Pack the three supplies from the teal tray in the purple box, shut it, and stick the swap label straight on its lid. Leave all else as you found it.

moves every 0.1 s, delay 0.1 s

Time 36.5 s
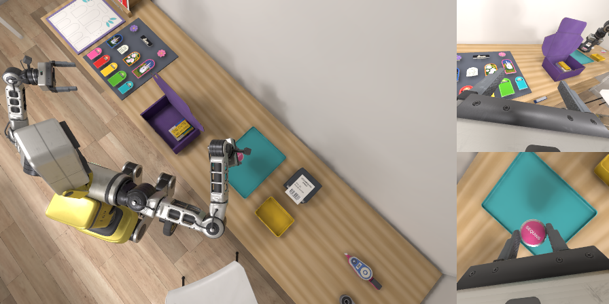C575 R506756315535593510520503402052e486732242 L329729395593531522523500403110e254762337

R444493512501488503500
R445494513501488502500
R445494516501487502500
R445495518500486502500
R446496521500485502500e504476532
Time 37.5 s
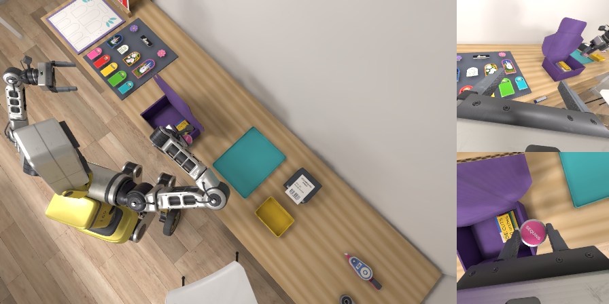C575 R449750332524594526564505424052e488714270 L329729395593531522523500403110e254762337

R457503539501483499500e483480550
R460505542501482498500e480484548
R464506543501482497500e479489545
R468507544501483497500
R475507540501485497500
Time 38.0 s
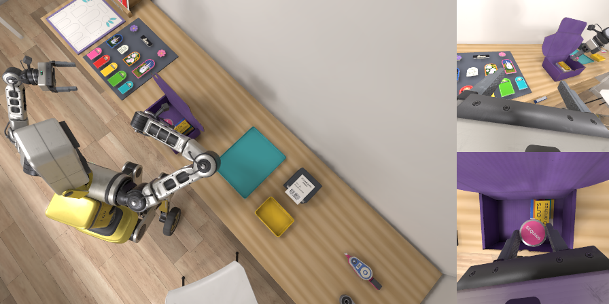C575 R426752352518593533586502448052e478705297 L329729395593531522523500403110e254762337

R483507532501489498500
R490505520501493499500
R496502509
R499500502501499500500
hold
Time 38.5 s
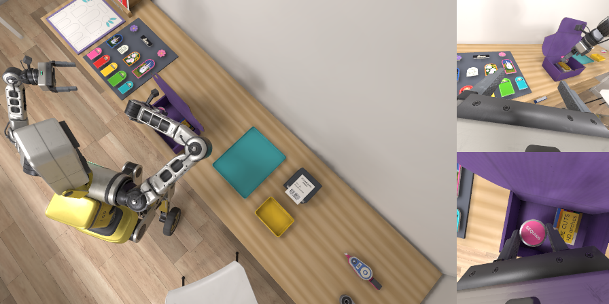C575 R417755366515592537593500464052e471705309 L329729395593531522523500403110e254762337

hold
R503510502
R505520504
R507531505
R508536506
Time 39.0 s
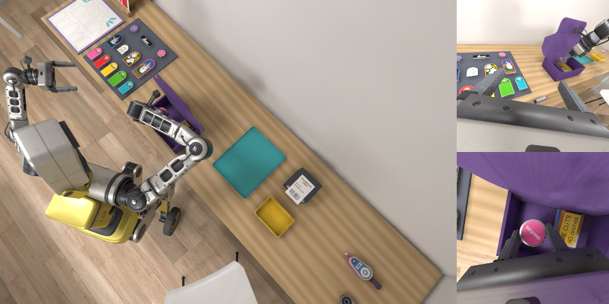C575 R418759367515591538593500464052e472707309 L329729395593531522523500403110e254762337

R509536506
R508532506e502513502
R506525505
R503517504
R502509502
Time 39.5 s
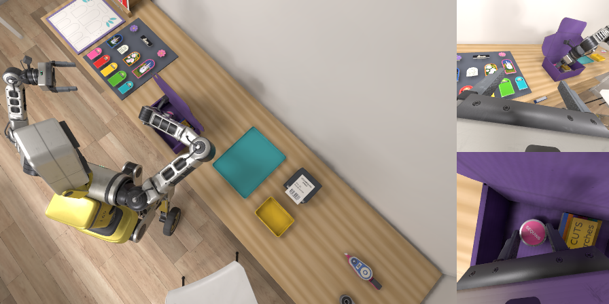C575 R422776370515592538593500464052e474715310 L329729395593531522523500403110e254762337

R501503500500500500515
hold
hold
hold
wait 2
R496487498
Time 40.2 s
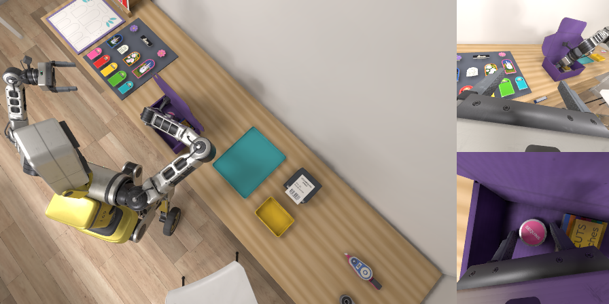C575 R423779370514591538593500464067e474717310 L329729395593531522523500403110e254762337

R493473495
R490461492
R489455490
R487453489e493474497
R486457488
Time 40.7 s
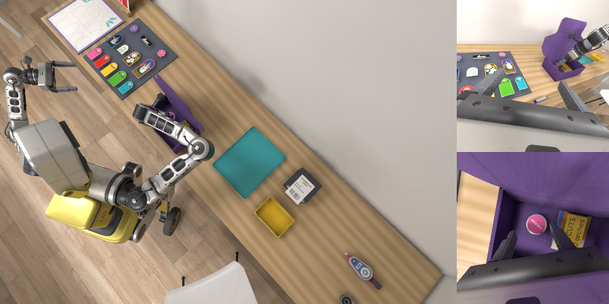C575 R419763367515591538593500464067e473710309 L329729395593531522523500403110e254762337

R487467489
R489478491
R494489495
R498497498501500499500
hold
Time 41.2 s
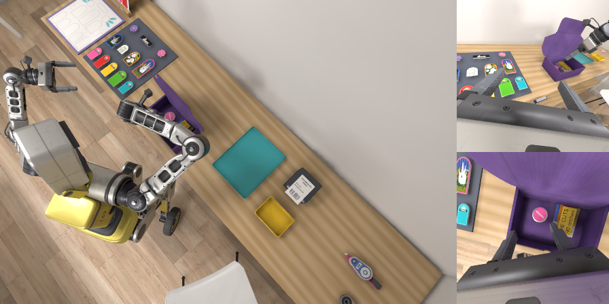C575 R413748362515591538593500464067e470701308 L329729395593531522523500403110e254762337

R500501500500500500500
B500500499
B497500491
B493500476
B488500459
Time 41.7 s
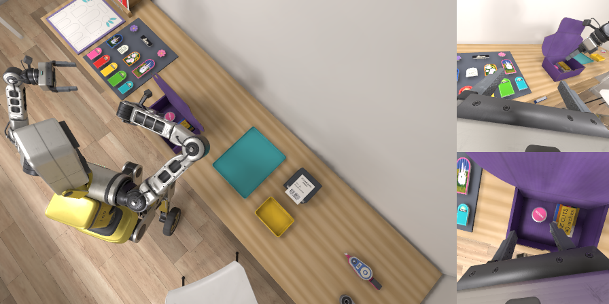C575 R414748361516591538593500463067e470701307 L330729395593531521522500402110e255762337

R501500499 L501500500 B484501445
L501500500 B481501436
L501499500 B480501433
B481501436
L500500500 B483501443
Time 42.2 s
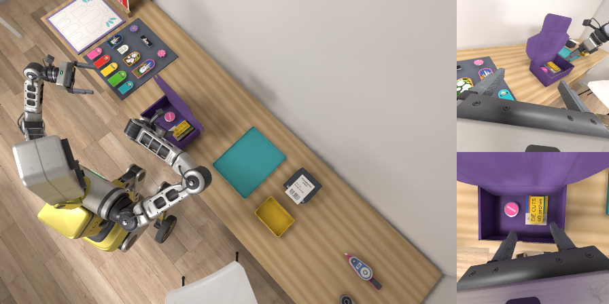C575 R428748340523591534584500445067e472701276 L353729390595531502502500400110e268762349

B487501454
B491501469
R500500501 L499501501 B496500486
L498501501
R500500501 L499500500
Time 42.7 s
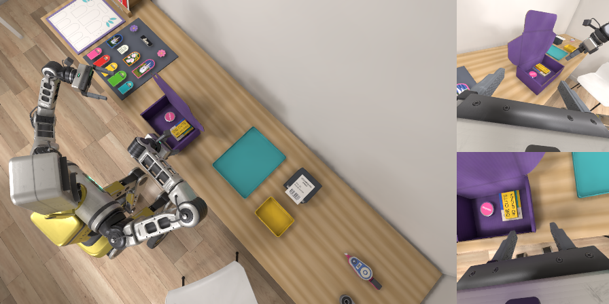C575 R435748323528591531575500433067e469701253 L369729384594531488487500401110e278762356

hold
hold
hold
R510497500501495499477 L507501503501502504460
R521495501501490499500 L514501507503503508460
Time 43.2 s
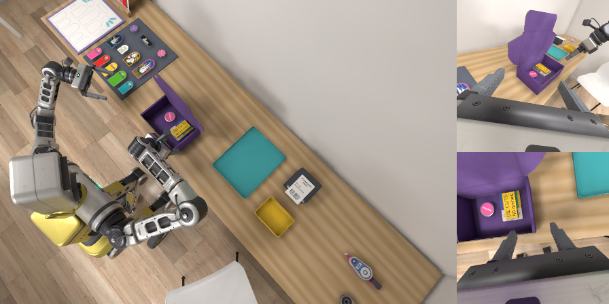C575 R436748323528591531575499434067e469701253 L369729384594531487487500401110e278762356

R530493501502486499500 L521501511504504511460
R533491502502483498500 L525501514504505514475
R533490503502481498500 L527501514505506515500
R531490504502481499500 L528501514505506515500
R528490504502481499500 L528501514505506515500
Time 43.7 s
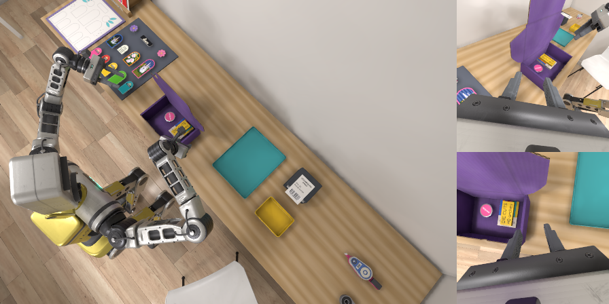C575 R452743325519589541591499459044e474707241 L381730391582554482477503403045e291751367

R525490505502481499500 L527500515506506515500
R522490506502481499500 L527500515506506515500
R520490506502481499500 L526500515505505515500
R517490506502480499500 L525500514505505515500
R515490507502480499500 L523500513505505514500
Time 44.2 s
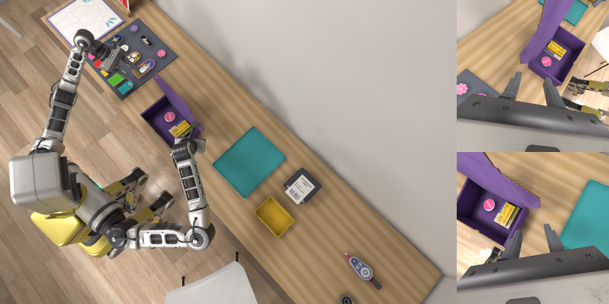C575 R464738328504587548600499493044e476712234 L395730399561576479465502406045e316736374

R513490508502481500500 L519500510504504510500
R511491508502481500500 L513500508503503507500e521477494
R508490508502481500500 L506500505e510486497
R506491508501482500500 L502500502501500501500e502495499
R504493507501486500500
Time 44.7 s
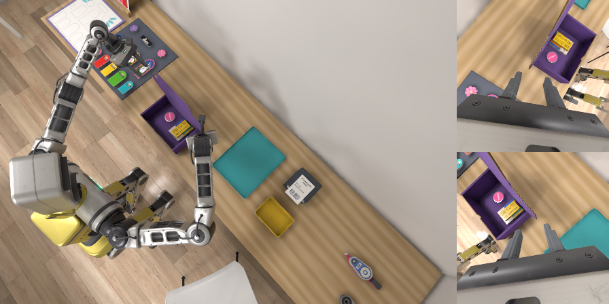C575 R470732332486586550596499529044e476713238 L402730403548585480459501409045e332722373

R502495505501490500500
hold
hold
hold
R499510505 L506510497
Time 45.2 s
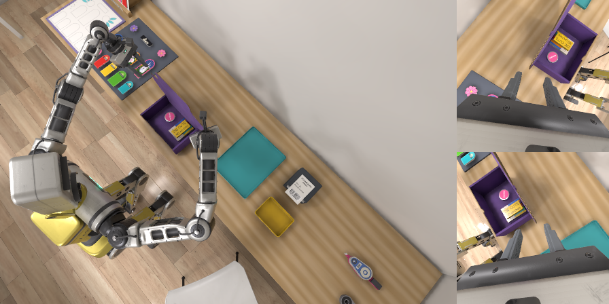C575 R471731334480585548592499540044e476713242 L403731403548586480459502409045e332722373

R497522512500499499500e500503504 L512521494
R495530516e501508508 L516529493500500499500
R493529515500499499464e501510509 L515529491500500499463
R489522509500499500500e501508504 L508522488500501499500
R486512501e501504498 L501512486500502500500
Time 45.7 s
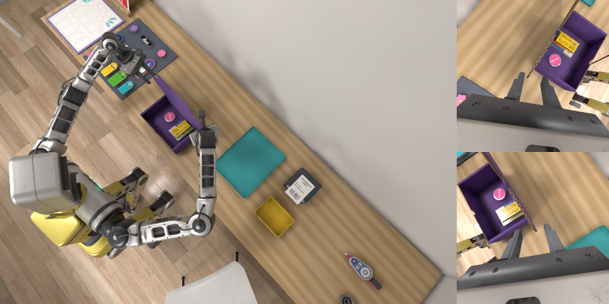C575 R468743340481586548591498541030e476716244 L409743400548585480459502409019e332730373

R489503498e501502497 L498504490
R495502499500500500497e500500499 L500502495500501500500
hold
R501501500500500500506
hold
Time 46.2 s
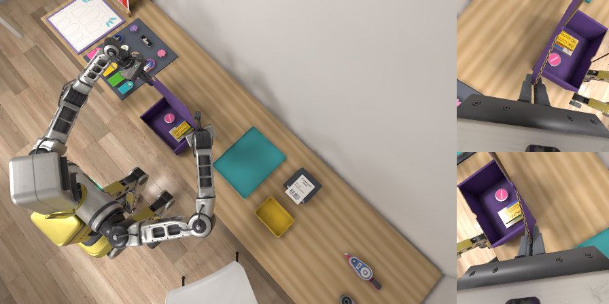C575 R464744340480585548591497542003e476717244 L409745396548585480457502410007e330733373

hold
hold
R496500499500508500497 L498500498500492500497
R493499498501515501500 L497500495500485499500
R492499498501518500497 L496500493500482499500
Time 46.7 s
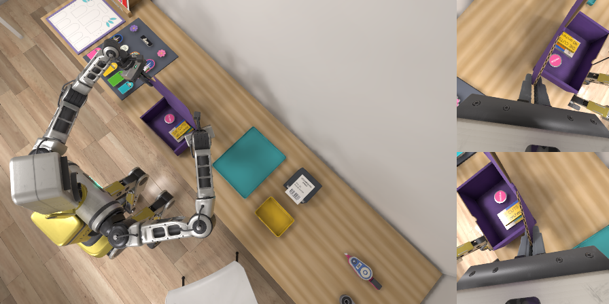C575 R464745340484585549594498535003e476717243 L408745395550585483464502407007e328734373

R492499499501518500500 L498500493499482500504
R492500499501518500500 L498501493500482499504
R492500498502518499504 L498501491501482498500
R491500498503518499500 L498501491501482497500
R491501499503518499500 L498501492501482497500
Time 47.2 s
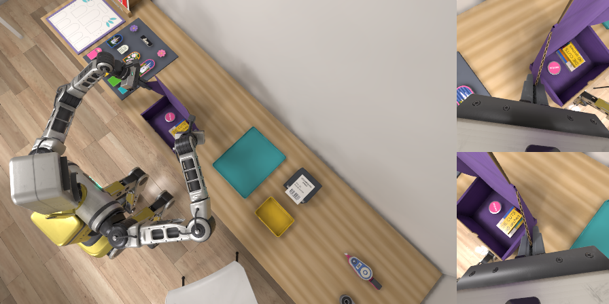C575 R459745338502584554600496503002e476714240 L407745391555584501497504400003e320738374

R491501500503518499500 L499501492501482498500
R491501500503518499500 L500501492501482498500
R491501501503518499500e497490509 L500502491501482497500
R492502501503518499500e496490512 L500502492500482497500
R491502502503518499500e495491516 L501502492500482497500
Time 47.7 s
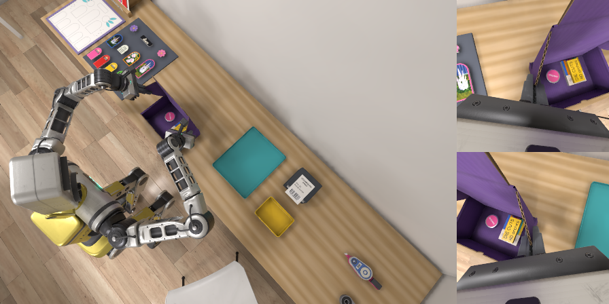C575 R454746338522581555595495469002e475711243 L407746386556580521530505405003e316741374

R492502502504518499500 L502502492500482496500
R491503502505517498500 L501502491501483495500
R491504501506516497500 L501504491502484494500
R491505501507516497500 L501505491503484493500
R492505501508515496500 L501504492503485493500
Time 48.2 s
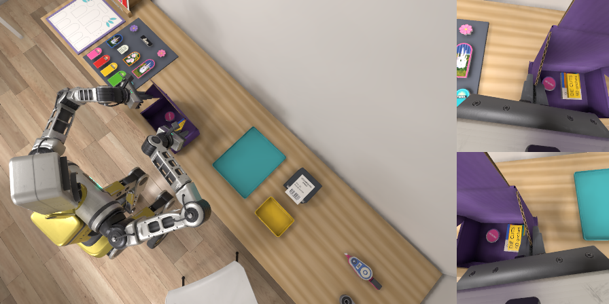C575 R450747339541575552581497441002e472707252 L408747382553574541558502419003e317743374

R492507500509513495500 L500506492504487491500
R492508499510510493500 L498508493506490490500
R493510497511506491500 L496510494509494489500
R494512496512502489500e496504512 L495511495511498488500
R496513495511498487500e497503509 L494511496512501489500
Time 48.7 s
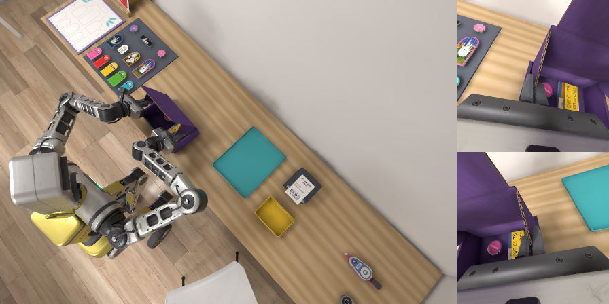C575 R446750339558560555569500427002e468707262 L407751378556560557572499431002e316749372

R497512495508496488500e500506506 L495510497512503492500
R499508496504497493500 L497506499507503496500
hold
hold
hold
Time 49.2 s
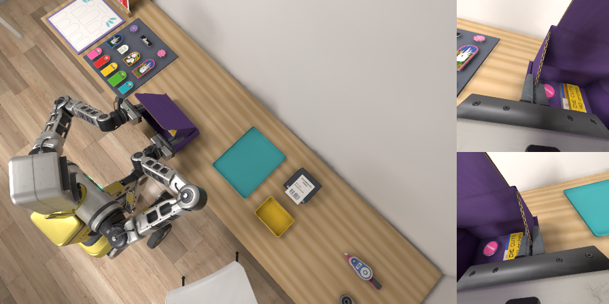C575 R445754337564542564571499430002e468709265 L405755377565542563569500428002e307754370

L500501500500500501516
hold
hold
hold
L498498498498500502500
L494495494495500505500
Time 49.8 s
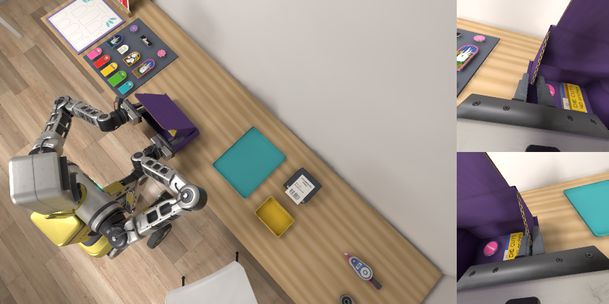C575 R445754337564542565571499430002e468709265 L405755377565542563569501428018e307754370

L490492489492499508500
L486490486490499511500
L483487483490501513540
L483484481490503514540
L486480482494506512533e507471506
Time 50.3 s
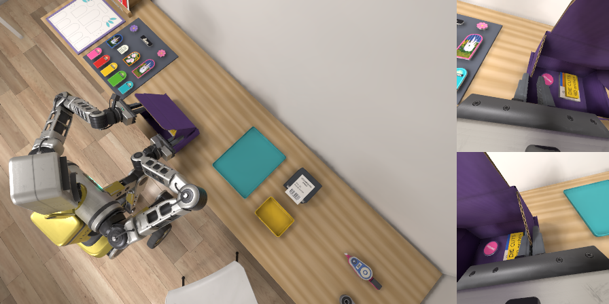C575 R445754337564541565571499430002e468709265 L399750371557560556569501428027e311748372

L492475483501512509500e502471505
L495472485505515506500e500476503
L497472486506516505500e499478502
L498473487506516504500e496476501
Re501502499 L499473487506517504500e495476500
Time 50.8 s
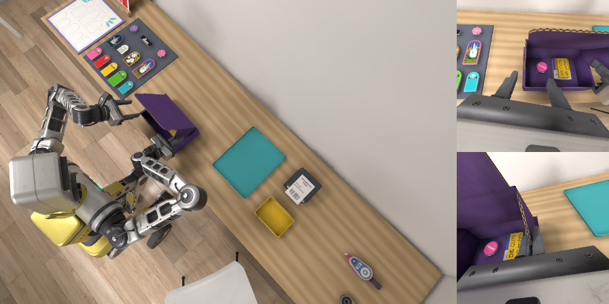C575 R445754337564541565571499430002e468709265 L394737361557569545551513415060e313734375

L500474488506517505500e499480500
L501475488506516505500
L503477489506516505500
L503477491506516505500
L504478492505516505500
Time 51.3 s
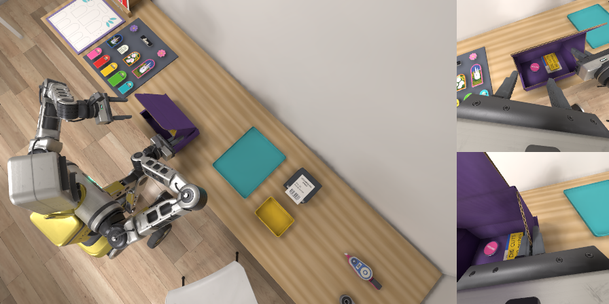C575 R445754337564542565571499430002e468709265 L395723355563570534522526406060e313724375

L506479492505517505500
L508481494505517506500
L509482496506516506500e506481496
L511484498505516506500e506480495
L513485499505516507500
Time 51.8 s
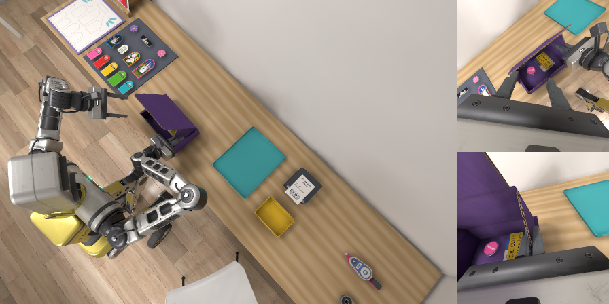C575 R445754337564541565571499430002e468710265 L398712351563574521489536407060e318716374

L516488501505516507500
L519491504504516507500
L522494508504515508500e519489494
L526497511504515508500e519485492
L530501514504515508500e524486490
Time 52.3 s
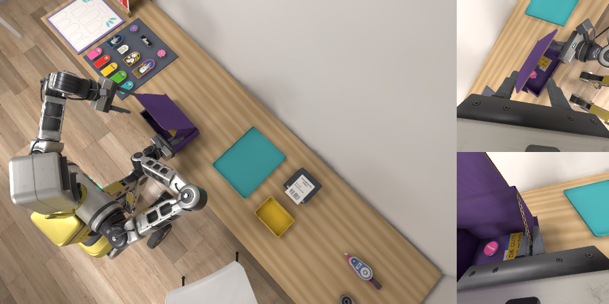C575 R445754337564541565571499430002e468710265 L407706353557582509457539418060e328709371

L534505519503514509500
L532507519503511508500
L525508515502507506500
L516506510501504503500
hold
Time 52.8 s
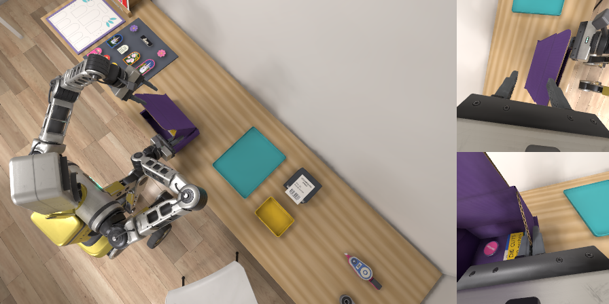C575 R445754337564541565571499430002e468710265 L422708361546589502435534432060e342704365

hold
hold
L500509500
L499518500501500499500
L495523498500500500500
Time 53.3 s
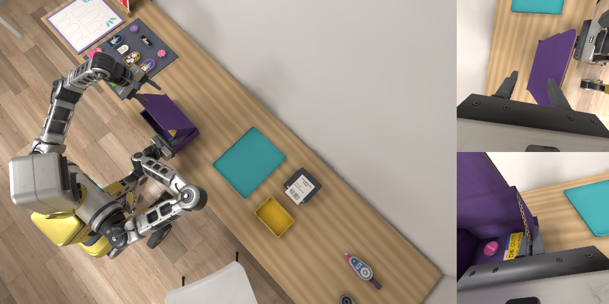C575 R445754337564541565571499430002e468710265 L424710363544590501433534434060e343705365

L492521494498500502500
L492518492497500503500
L492515492497500504500
L493515494496500505500
L495517495495501505500
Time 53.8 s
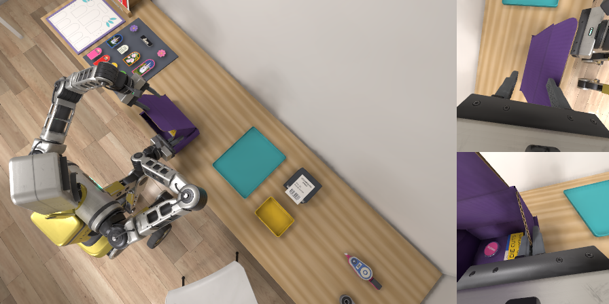C575 R445754337564541565572498430002e468710265 L421720360542591499433530433059e339711368

L496519497495500505500
L498520498496500505497
L500521500496500505500
L501520501497500504491
L501518502498500502500
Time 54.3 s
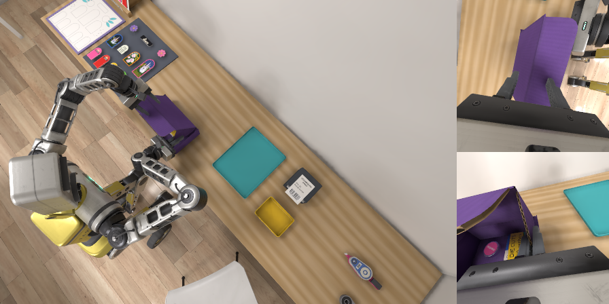C575 R445755337564542565571498430002e468710265 L419728357534594490430518431057e340715369

L502516502499500501491
L501514502
L502513502501500500495
L504514504503500498500
L507517507505500496490
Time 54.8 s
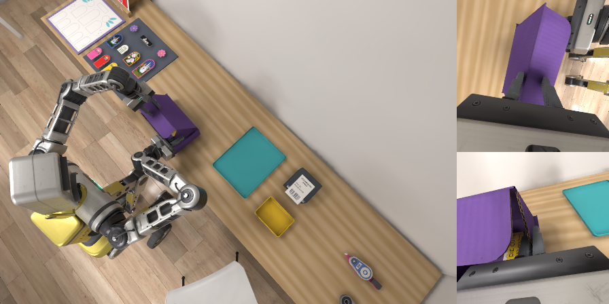C575 R445755337565542564571498429002e468710265 L419734358532594488429515431038e339718370

L508517508505499495500
L508517508505499495489
L508515508505500496500
L506514507503500498500
L504511506502500499500
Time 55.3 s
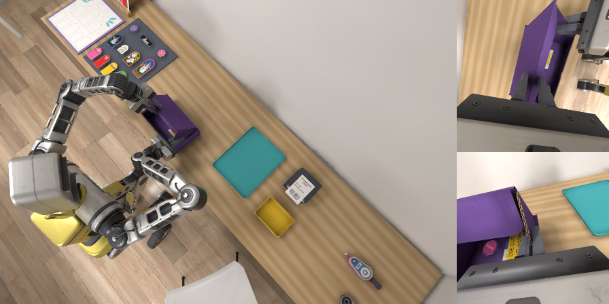C575 R445755336565542563571498429003e468710265 L422737360541591497432528433021e337721371

hold
hold
hold
R499499500501499501515 L501506502
hold
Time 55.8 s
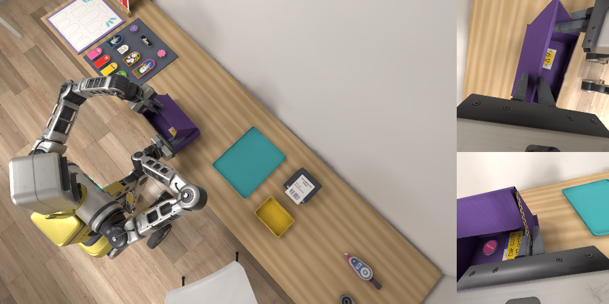C575 R445755336565543563570498429002e468710265 L423739361542591498432531433020e336722371

hold
hold
R499501500499499501500
R494497495496500505500
R490493489492500509500
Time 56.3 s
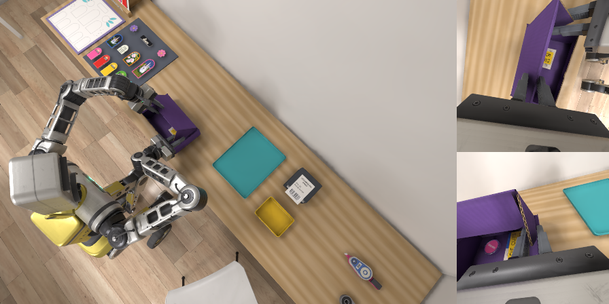C575 R444754336564543564571499430017e468710264 L423739361542591498432530433020e336722371

R487491487490500510500
R486491486489500511500e499487492
R486492486489500511500e499487492
R489491485489500511500 L501505502500499500500
R502493480488500512500 L498510499503499497500
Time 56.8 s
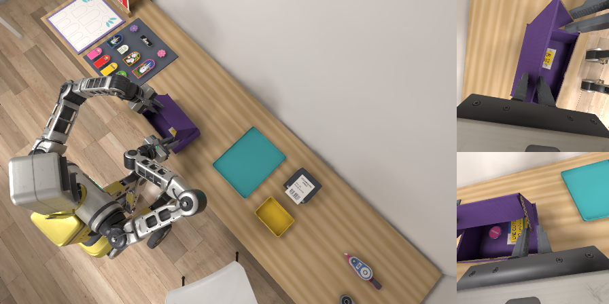C575 R438750329554564554571499430017e468704260 L423739361542591498432530433020e336722371

R516495476488500513500 L494515496507500493500
R526497481490500511500 L492518494509500492500
R531498488491500508514 L493518494509499492500
R538498487491496502500 L494519494508500492500
R542498480491492498500 L494519495508500491500
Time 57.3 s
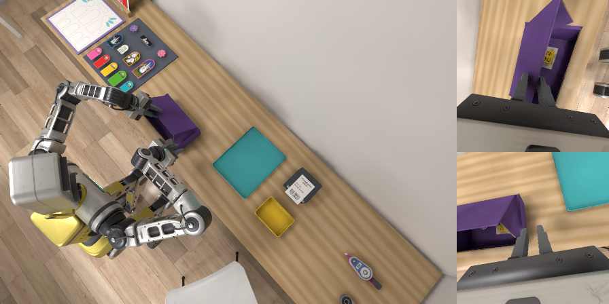C575 R446747320540583540572499430031e473707245 L420744358553585509437546438021e328727374

R538498475492489493500 L494519495508500491500
R533498474493487490500 L495519496508500492500
R531498474493486488500e499508462 L496519497508500492500
R530499474493486488500e497509462 L496518497507500493512
R530498474493486488500e495512463 L493512493500500500500
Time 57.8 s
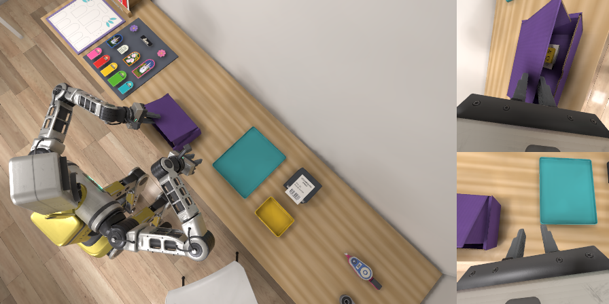C575 R466746307543583536583480448031e476712224 L417753356566572522446565447021e319735374

R530498474493486488500 L490505490492499508515
R530498474494486489500 L490502489489500512500
R529498474494486489500 L491503492489500512516
R530498474493486488500 L492506493490500510500
R530497474493486488500 L494507494492500508503
